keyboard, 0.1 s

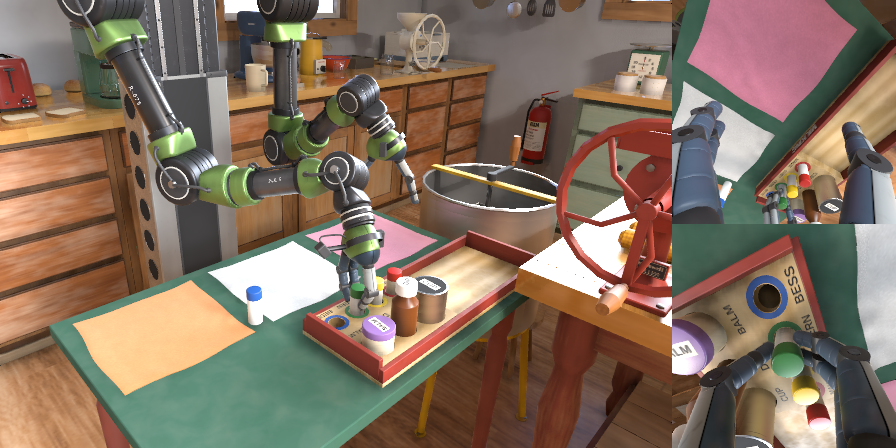R 52 516 809, 0 100 0, -44 -1 90, 19, tips 0 -17 145, 12 18 146, -12 19 146. L 120 420 1109, 0 100 0, 96 0 -29, 126, tips 0 75 145, 12 -74 147, -12 -74 147. Base. Camera 582, 1 41 91, 100 -2 0

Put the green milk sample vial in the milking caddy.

R> f1 x15
